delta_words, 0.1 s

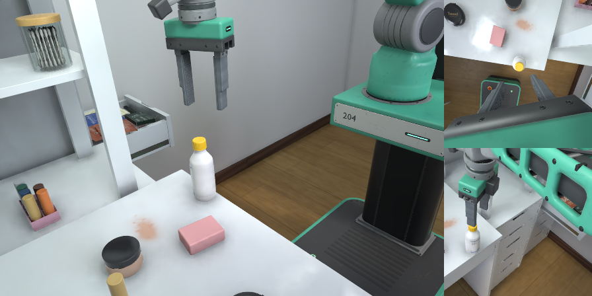R -46 226 595, -1 100 0, -89 0 45, 60. Camera 438, -3 49 87, 100 6 0

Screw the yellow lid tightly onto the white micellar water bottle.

R right 4 up 7 away 4 tipaway 0
